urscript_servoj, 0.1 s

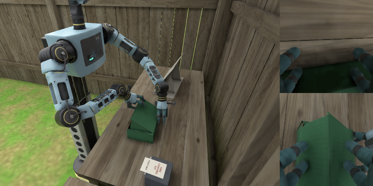R joints 22 32 -69 116 18 -55 64, 370 42 149, 38 52 -76, 88 5 47, 55, tips 18 -36 131, 19 36 131, -19 36 131, -19 -39 131. L joints 55 17 -87 59 69 -51 136, 537 54 59, 15 -25 -96, 2 -97 25, 80, tips 18 48 131, 19 -48 131, -19 -48 131, -19 48 131. Torso joints 841. Base. Camera 653 -755 808, -27 79 -56, 95 32 -1
servoj([0.3847, 0.5510, -1.2084, 2.0269, 0.3103, -0.9622, 1.1255]) # right
rq_move(129) # right
set_thumb([0.018, -0.036, 0.131]) # right
set_index([0.019, 0.036, 0.131]) # right
set_middle([-0.019, 0.036, 0.131]) # right
set_ring([-0.019, -0.039, 0.131]) # right
servoj([0.9668, 0.3022, -1.5115, 1.0366, 1.1974, -0.8947, 2.3743]) # left
rq_move(72) # left
set_thumb([0.018, 0.048, 0.131]) # left
set_index([0.019, -0.048, 0.131]) # left
set_middle([-0.019, -0.048, 0.131]) # left
set_ring([-0.019, 0.048, 0.131]) # left
set_torso([0.841])
set_base([0.000, 0.000, 0.0000])

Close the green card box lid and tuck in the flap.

servoj([0.4364, 0.5209, -1.1993, 1.9359, 0.4525, -0.9620, 1.0772]) # right
rq_move(128) # right
set_index([0.019, 0.037, 0.131]) # right
set_ring([-0.019, -0.035, 0.131]) # right
rq_move(71) # left
set_thumb([0.018, 0.049, 0.131]) # left
set_index([0.019, -0.049, 0.131]) # left
set_ring([-0.019, 0.049, 0.131]) # left
